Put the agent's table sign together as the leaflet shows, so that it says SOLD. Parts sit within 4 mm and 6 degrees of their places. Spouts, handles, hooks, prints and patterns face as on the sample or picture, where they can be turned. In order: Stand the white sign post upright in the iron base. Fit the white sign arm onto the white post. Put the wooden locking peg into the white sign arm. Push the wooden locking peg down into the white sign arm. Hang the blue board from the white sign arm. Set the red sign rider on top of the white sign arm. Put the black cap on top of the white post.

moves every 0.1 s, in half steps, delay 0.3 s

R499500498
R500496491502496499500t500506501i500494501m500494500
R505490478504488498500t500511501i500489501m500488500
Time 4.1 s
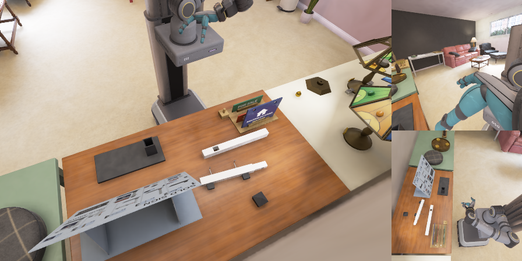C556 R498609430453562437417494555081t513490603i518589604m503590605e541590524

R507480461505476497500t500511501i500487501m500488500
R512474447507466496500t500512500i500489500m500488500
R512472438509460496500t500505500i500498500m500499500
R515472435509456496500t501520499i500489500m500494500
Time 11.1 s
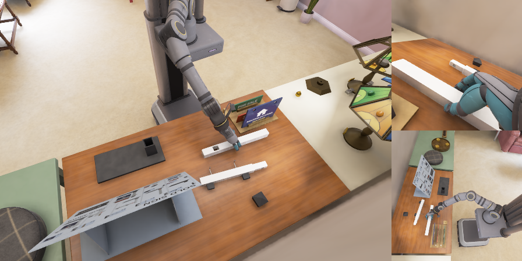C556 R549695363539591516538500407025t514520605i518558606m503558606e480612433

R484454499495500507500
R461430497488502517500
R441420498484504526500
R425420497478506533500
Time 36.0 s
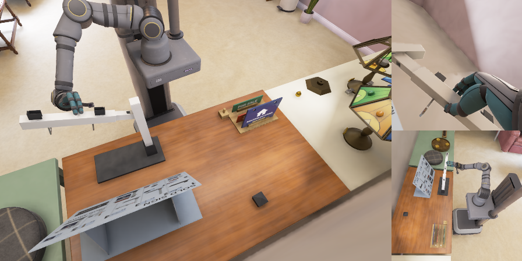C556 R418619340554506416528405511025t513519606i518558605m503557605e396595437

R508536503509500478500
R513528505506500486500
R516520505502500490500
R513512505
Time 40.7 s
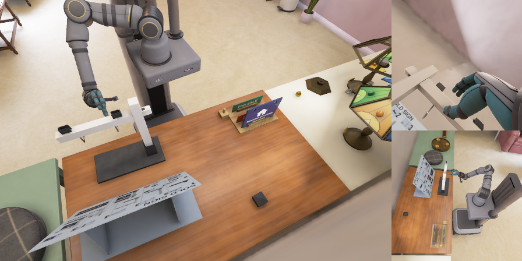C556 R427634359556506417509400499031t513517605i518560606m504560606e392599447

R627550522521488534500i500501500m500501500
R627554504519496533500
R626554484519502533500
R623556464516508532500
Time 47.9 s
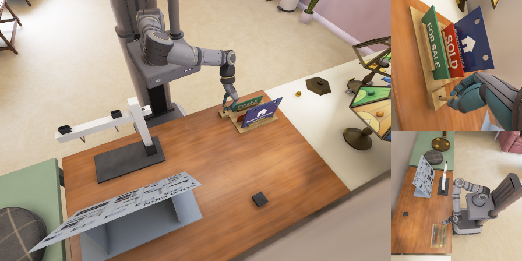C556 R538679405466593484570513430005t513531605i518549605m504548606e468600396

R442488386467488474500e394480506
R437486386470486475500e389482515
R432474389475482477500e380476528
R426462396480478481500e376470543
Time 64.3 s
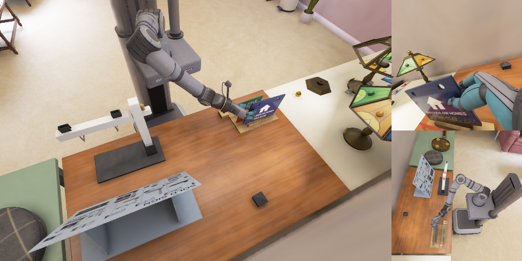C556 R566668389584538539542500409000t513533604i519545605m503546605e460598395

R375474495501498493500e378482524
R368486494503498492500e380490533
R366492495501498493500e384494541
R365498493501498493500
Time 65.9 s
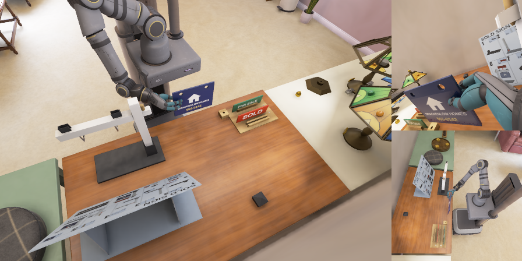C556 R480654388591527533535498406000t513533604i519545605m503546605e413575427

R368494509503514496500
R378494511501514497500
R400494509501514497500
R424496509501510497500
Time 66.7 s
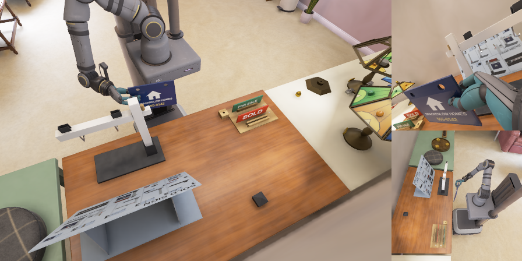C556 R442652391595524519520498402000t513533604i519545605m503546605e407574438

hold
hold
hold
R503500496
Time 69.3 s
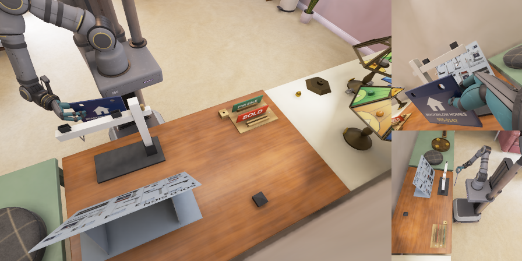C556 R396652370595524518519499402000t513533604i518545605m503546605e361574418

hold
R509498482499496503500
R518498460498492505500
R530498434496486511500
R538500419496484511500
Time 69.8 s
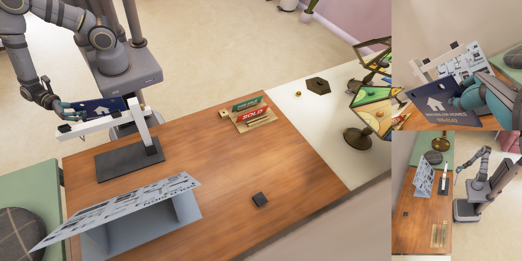C556 R397652370595524519519499402000t513533604i518545605m503546605e362574417

R541502411499484512500
R542504413501484511500
R534504425500486509500
R525502443501490506500
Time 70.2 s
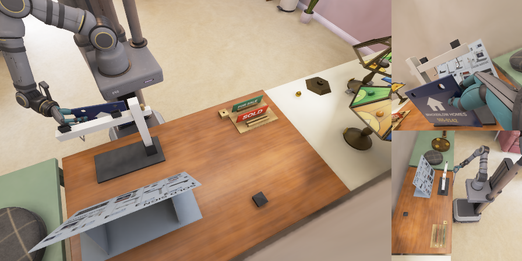C556 R400652361593529525526498404000t513533604i518545605m503546605e363575412

R514500466
hold
hold
R502500499
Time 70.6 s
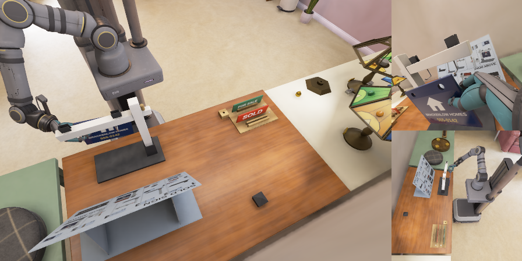C556 R406653348588533533535500406000t513533604i518545605m503546605e366579404

hold
hold
hold
R497500495503502492500
R496498487504504485500
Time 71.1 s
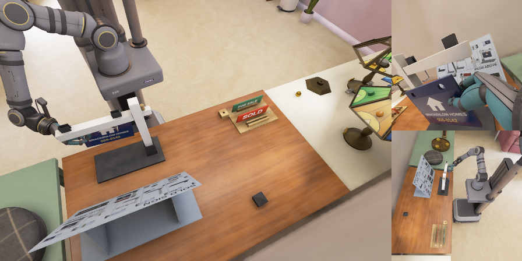C556 R407653346588534533535500406000t513533604i518545605m503546605e367580403

R497498477506506481500
R501498470506506481500
R507500465
R513502462i498478488m501491496
R514502462
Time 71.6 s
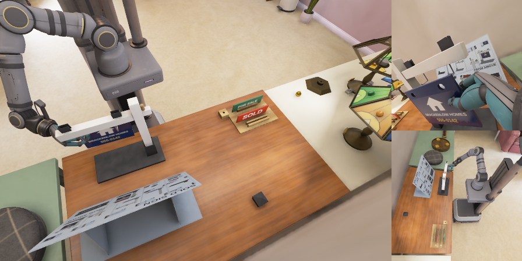C556 R406653343591526532533500406000t513533604i518545605m503546605e365584401

R514502464
R510502475
hold
hold
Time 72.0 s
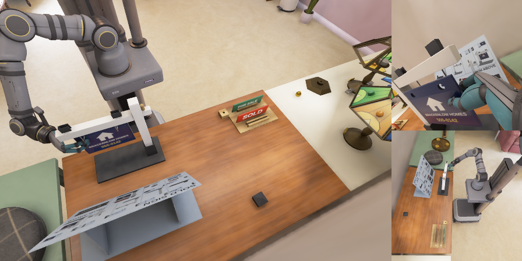C556 R408653338592522531532500405000t513533604i518545605m504546605e365587398

hold
hold
hold
hold
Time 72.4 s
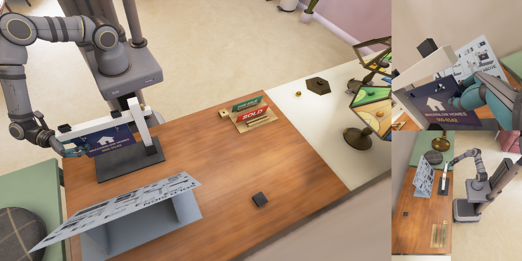C556 R409653335592522531532500405000t513533604i518545605m504546605e366588397

R504498496
R505500491503498501500
R505500488503496501500
R505500488503494501500
hold
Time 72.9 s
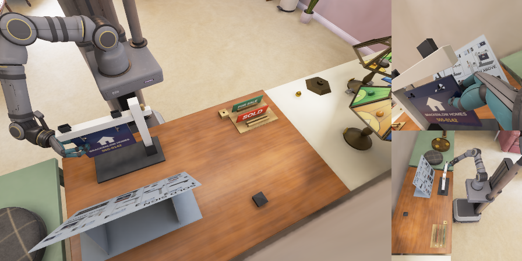C556 R409653334592522532532500405000t513533604i518545605m504546605e366588396

hold
R501500502500502500500
R500500504500504500500
hold
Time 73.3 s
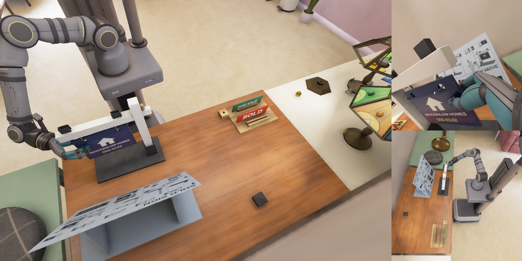C556 R410653333591522534535501406000t513533604i518545605m504546605e367589395

hold
hold
hold
hold
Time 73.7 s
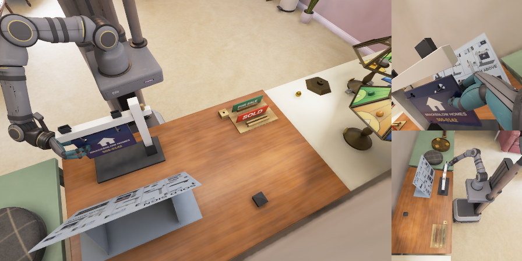C556 R410654333592522533533501406000t513533604i518545605m504546605e367589395

hold
hold
R499504503
R497508504501502502500
R497508504
hold
R500502500
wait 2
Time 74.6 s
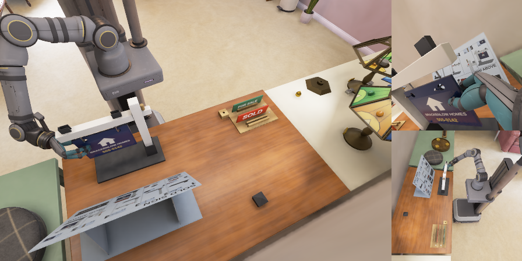C556 R409655334592523532532502405000t513533604i518545605m504546605e366589396

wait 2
Rt503517493i499488495m500495498
Rt501500500i500499500m500499500
Rt500499500i500501500m500501500
Rt500499500i500501500m500502500
Rt500499499i500502499m500503499
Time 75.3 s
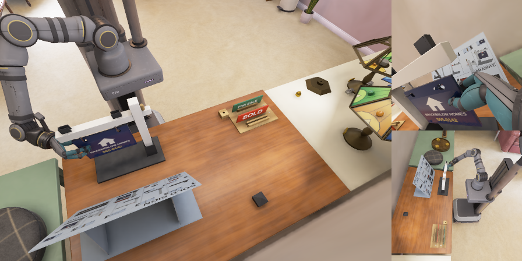C556 R409655334592523532532502405000t513533604i518545606m504546605e366589396

Rt500498500i500503500m500503500
Rt500492499i500509499m500508500
Rt500490500i500510500m500509500
hold
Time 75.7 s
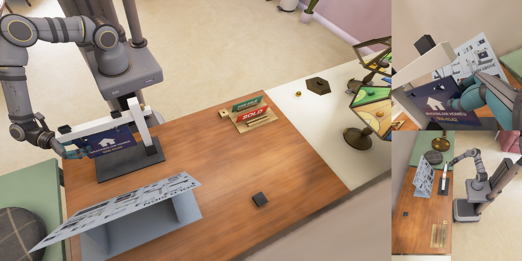C556 R409655334592523532532502405005t513530605i518548606m504548605e366589396

Rm500504500
hold
hold
hold
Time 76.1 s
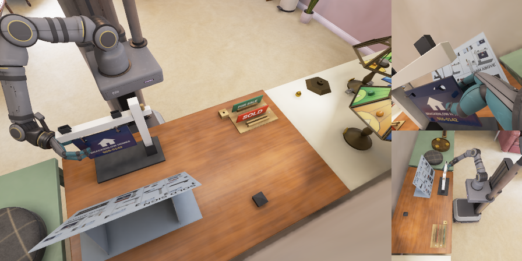C556 R409655334592523532532502405023t513522604i518557605m504557605e366589396

hold
R479494493t500505500i500495500m500495500
R452488484t500508499i500495499m500498500
R418480474t500502500i500498500
R406474464501498502500t500505499i500496499m500498499
R444470441497494513500t501515495i499489497m500494498
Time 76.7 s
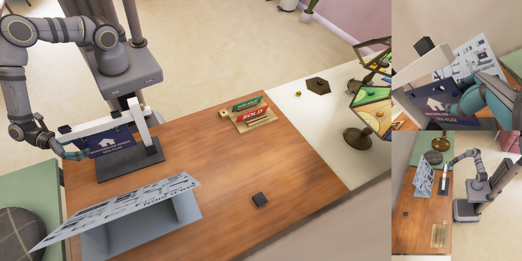C556 R408654333592523532532502405021t513522604i518556606m504556605e366589396

R499468418496490524500t500501500i500499500m500499500
R555470404494486534500t501510497i500494498m500496499
R588472403492486538500t499492503i500506502m500501502
R609474417493486539500m500501501
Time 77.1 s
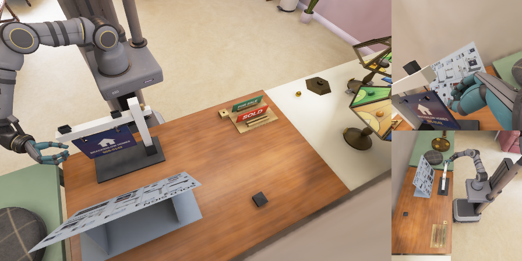C556 R395650324589529535535503406004t514533602i517548604m504552604e367594392

R622478435495486540500t499492502
R633480461497484539500
R640486485501484538500
R640488509502486535500
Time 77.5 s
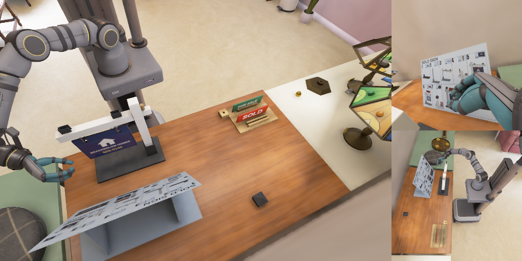C556 R409646310579547540541508409013t513527604i517553605m504553605e376594385

R639492525503488532500
R635494538503488530500
R634496545505488529500
R630496552507490528500
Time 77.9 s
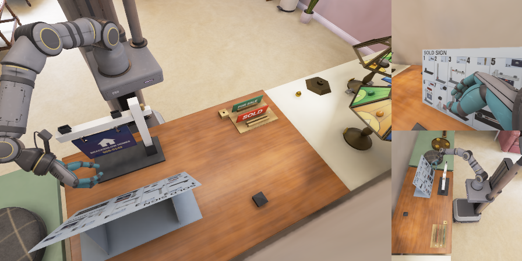C556 R432645308562562547547518414015t512525604i517554606m504554605e391587381

R629498557506490526500
R627498562506490526500
R626500565507490523500
R623502569506492521500
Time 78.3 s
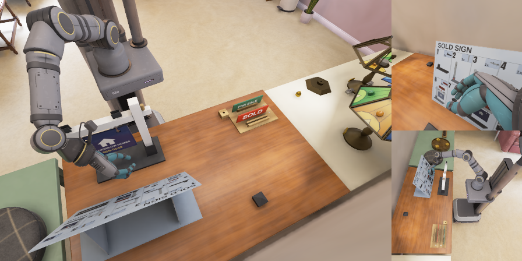C556 R455644316548570553548530418016t512525604i517554606m504554605e404578384

R621504569503492521500
R620508570502494517500
R619510573499494516500
R615514575497496513500
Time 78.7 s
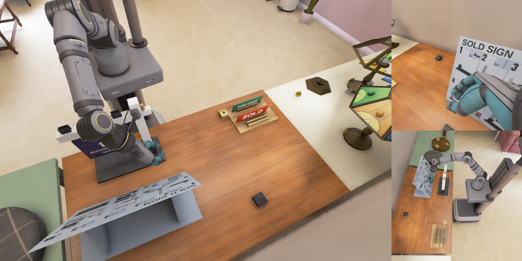C556 R476645328534574558548539422016t512525604i517554606m504554605e416573387

R614516577494498510500
R611520581493498508500
R610522582491500504500
R608524583488500504500
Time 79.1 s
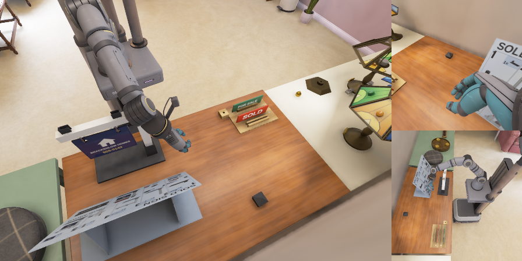C556 R497647340525577559547544423016t512525604i517554606m504554605e428572392

R608526583487500500500
R606528584484502499500
R602530585483502497500
R602532588482504495500
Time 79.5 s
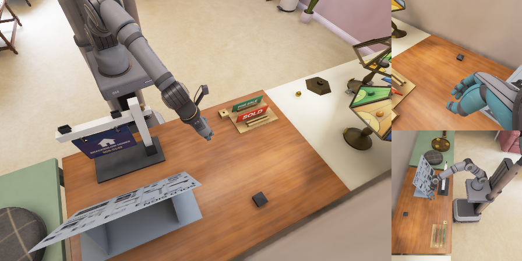C556 R519652356522582553546540420016t512525604i517554606m504554605e441572399

R600534589481504494500
R600536589479504493500
R598538590478504491500
R596540591474504488500
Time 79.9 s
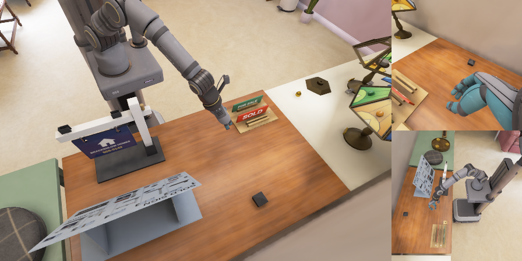C556 R537657371525586544545530416016t512525604i517554606m504554605e452574408

R593540590473506486500
R588540588475506486500
R584538584475506486500
R568532569479504488500
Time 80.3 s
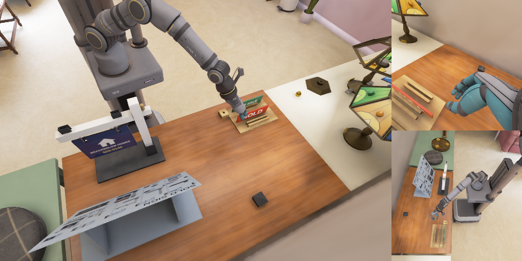C556 R554665386530590531544516411016t512525604i517554606m504554605e464581423

R552524555482502491500
R529514532490502494500
hold
R504502503
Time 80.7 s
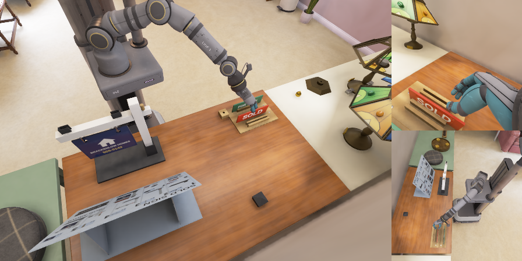C556 R566671397537591519542502409016t512525604i517554606m504554605e471590436

hold
hold
hold
hold
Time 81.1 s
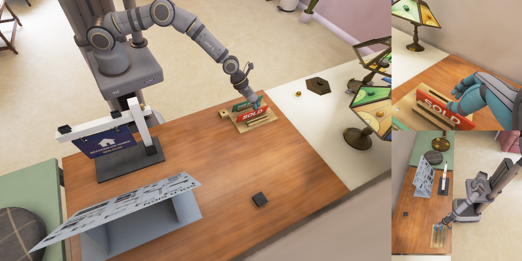C556 R569672400539591516542499409016t512525604i517554606m504554605e472595441

hold
R497498499
R496498500
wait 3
R504514500
R510530502
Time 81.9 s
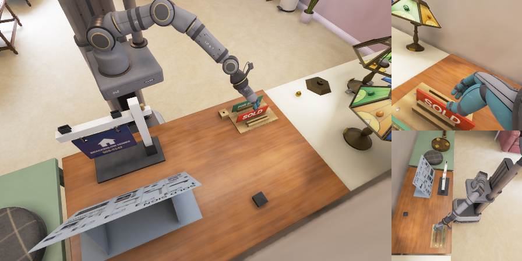C556 R569672400539591516542499409016t512525604i517554606m504554605e472595441

R513546503
R511554504
R508552503
R503544501
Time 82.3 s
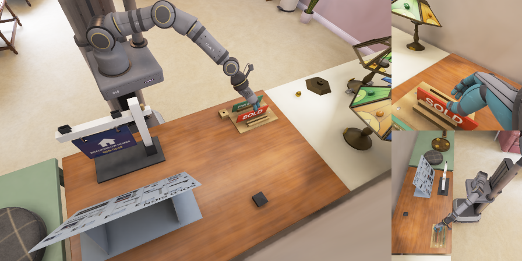C556 R570675401539591516542499409016t512525604i517554606m504554605e473597441

R500528500
R499514498499498498500
hold
hold
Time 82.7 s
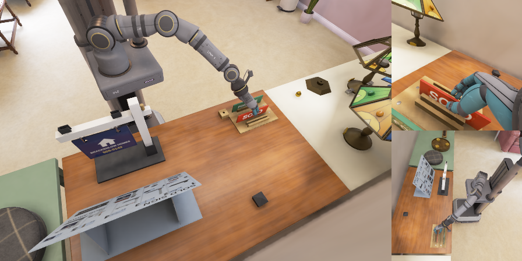C556 R571684401539591516542499409016t512525604i517554606m504554605e475606441

hold
Rt500503500i500496500m500497500
Rt500505500i500494500m500495500
Ri500494500m500495500
Rt500504500i500494500m500495500
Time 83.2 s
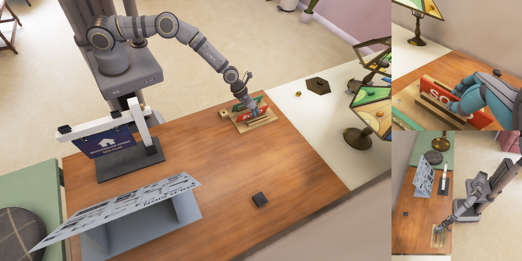C556 R571685401539591516542498409016t512525604i517554606m504554605e475607441

Rt500504500i500494500m500495500
Rt500504500i500494499m500495500
R497498499t500501500i500497499m500498500
Rt501506498i500495498m500499499
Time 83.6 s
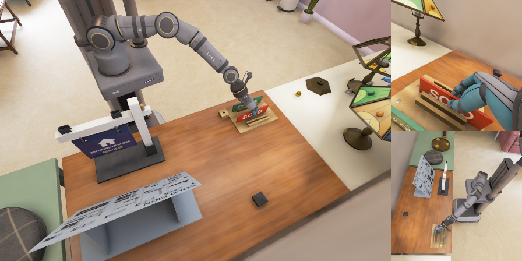C556 R571685401539591516542498409005t513530604i517547606m504548605e475607441

Rt501511496i500493497m500498498
Rt501514495i499491497m500497498
R499496498t501512495
R499484498t501513495i499490496m500496498
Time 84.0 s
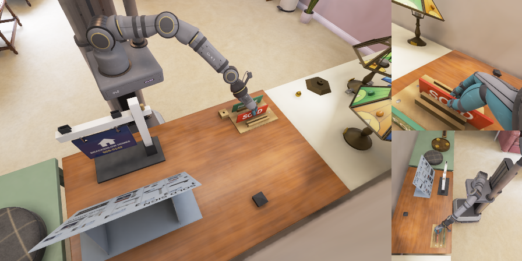C556 R571685401539591516542498409002t513530605i518544606m503545606e475607441

R500468500t501512496
R498450501
R495434498
R481418489501502502500
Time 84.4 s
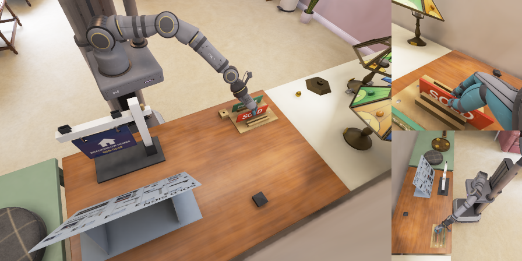C556 R571684401539591516542498409000t513532604i518544606m503545605e474605441

R463406476499506503500
R438404461497510504500
R420410450496512504500
R407418443495512507500
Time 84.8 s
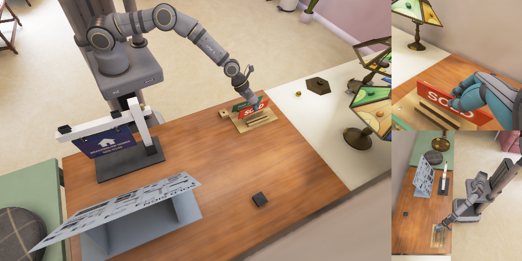C556 R570674401539591516542498409001t512531604i519543606m503545605e473598441

R403422439495512507500
R401426435493512508500
R401428435493512508500
R401428435493510508500
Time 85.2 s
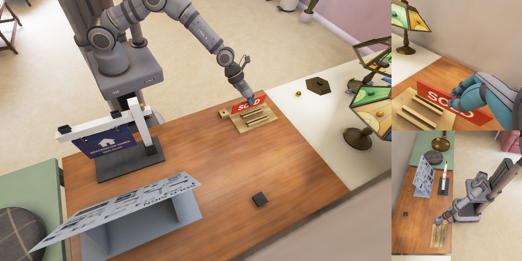C556 R558658393538592512536497407001t512531604i519543606m503545605e466582443

R402428432494508505500
R403428430494506505500t502513496
R403430430494504505500
R405430429492500506500
